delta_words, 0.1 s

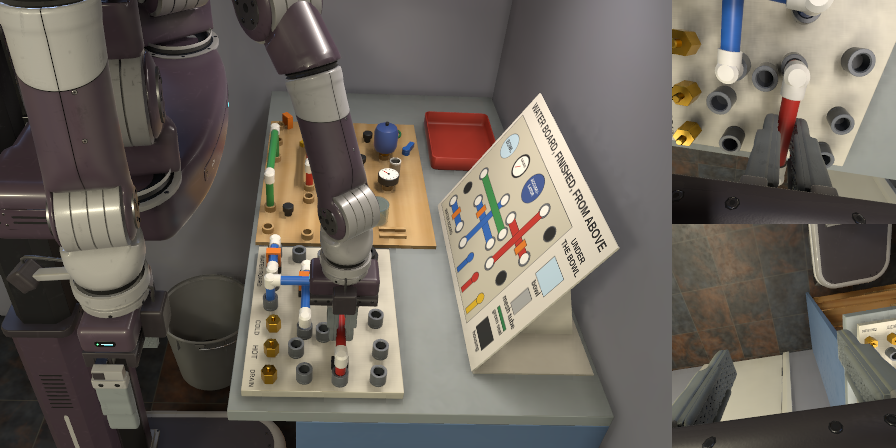R -193 581 447, 0 100 0, -2 0 100, 94. L 35 751 672, 0 100 0, 100 0 1, 14. Base. Camera 828, 2 63 77, 100 -4 0

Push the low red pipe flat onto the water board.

R right 0 tipaway 0 L down 6 tipaway 0 close 14 B500500500
